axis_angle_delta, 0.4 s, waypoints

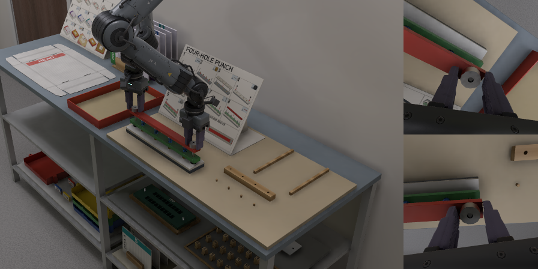R 35 -240 124, 0 0 -100, 13 -99 0, 39. L 30 91 125, 0 0 -100, -35 94 0, 39. Base. Camera -1023 -1422 1145, 58 62 -53, 74 -67 2

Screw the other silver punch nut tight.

right position: 0.1 0.0 0.0; rotation: 0.00 0.00 1.00 38.6
left position: -0.1 -0.1 0.0; rotation: 0.00 0.00 1.00 38.5
base: 0.0 0.0 0.0
